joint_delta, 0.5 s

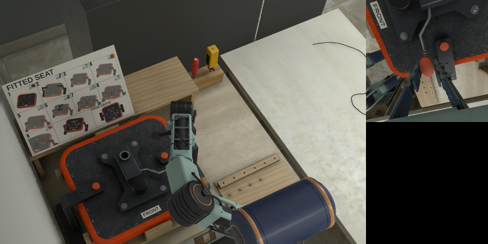R joints -71 48 -82 110 51 71 61, 458 104 328, 0 0 -100, 100 0 0, 31. Torso joints 409. Base. Camera -265 526 1865, 46 -27 -84, -47 -88 3

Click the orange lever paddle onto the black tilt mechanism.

R487515501488513509524488 B500500500
